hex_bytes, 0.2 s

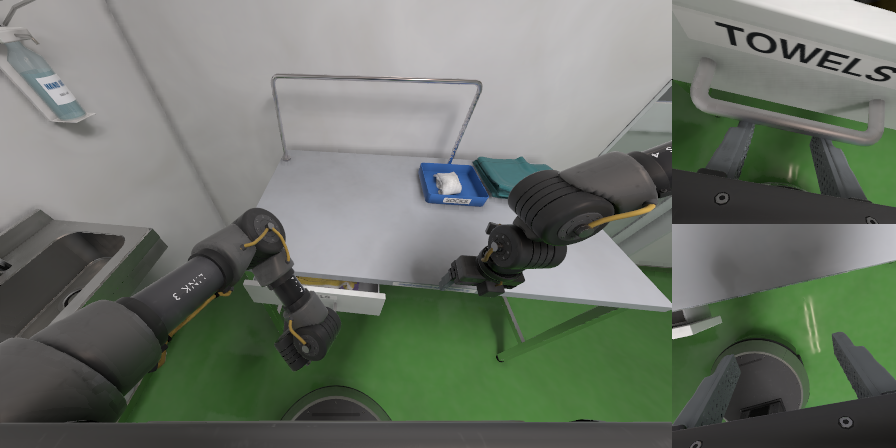R 303 491 252, 2 99 17, 100 0 -10, 84. L -76 715 269, 6 79 61, 100 0 -10, 50. Base. Head 0 47. Camera 1402, 0 73 68, 100 0 0

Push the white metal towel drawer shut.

8008008008008008003C48A17FC8807ED8A680D8B1800800800800800
